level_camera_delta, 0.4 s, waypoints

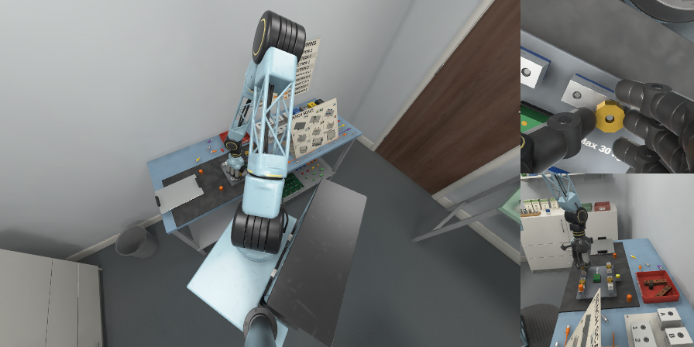R -130 885 624, 0 100 0, -58 0 -82, 23, tips 0 -22 175, 30 15 176, 0 25 178, -30 17 177. Base. Camera 968, 0 82 57, 100 0 0

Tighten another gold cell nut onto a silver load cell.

R502500498500592500485t500506498i500500500m500491498r500501499 B500500500
